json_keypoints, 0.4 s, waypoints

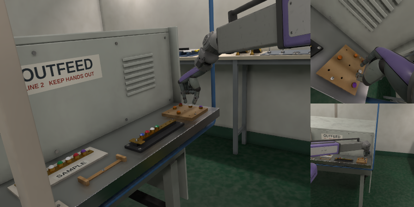R 696 -471 43, -4 0 -100, 100 -1 -4, 8, tips 15 29 122, 15 67 123, 6 37 86, -8 31 78, -18 32 70. Base. Camera 245 286 294, 61 -74 -28, -79 -61 -9
{"arm": {"points": [701.4, -471.2, 162.9, 682.5, -470.9, 43.5, 710.1, -471.2, 42.4], "thumb": [14.7, 29.0, 122.1], "index": [15.2, 66.6, 122.8], "middle": [6.4, 36.5, 86.4], "ring": [-8.4, 31.0, 77.7], "little": [-18.5, 32.1, 70.2]}, "base": [0.0, 0.0, 0.000]}

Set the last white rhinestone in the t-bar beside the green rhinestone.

{"arm": {"points": [703.7, -479.8, 149.6, 685.1, -480.0, 30.3, 712.5, -480.3, 29.1], "thumb": [14.9, 28.8, 122.1], "index": [15.2, 66.7, 122.7], "middle": [6.4, 36.4, 86.1], "ring": [-8.4, 30.9, 76.7], "little": [-17.8, 32.6, 70.0]}, "base": [0.1, -0.1, 0.001]}
